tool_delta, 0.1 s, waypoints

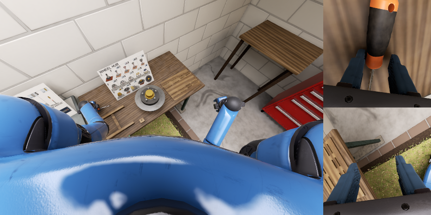R 383 673 309, 18 91 38, 21 34 -92, 60. L -583 903 384, -17 94 31, -30 -34 89, 40. Base. Camera 917, 0 92 40, 100 0 0

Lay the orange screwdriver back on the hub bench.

R500500500500500500501 L499497482501500500501 B500500500
